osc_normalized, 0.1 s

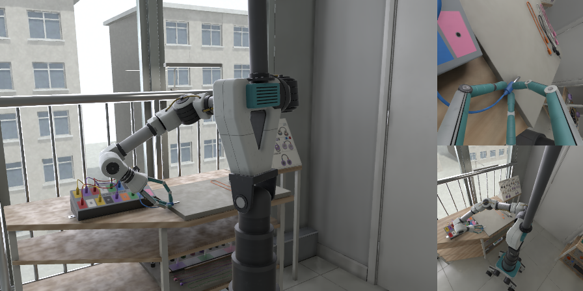R 467 -53 34, -21 -73 -65, -92 -7 38, 14, tips 0 -14 200, 10 6 199, -11 9 200. Base. Camera -628 870 533, 65 -74 -18, -75 -66 -1

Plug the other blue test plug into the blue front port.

[0.002, 0.005, -0.009, -0.045, 0.008, 0.000, 0.80, 0.000, -0.007, 0.000, 0.006, 0.003, -0.002, 0.000, 0.000, 0.000, 0.000, 0.000, 0.000]
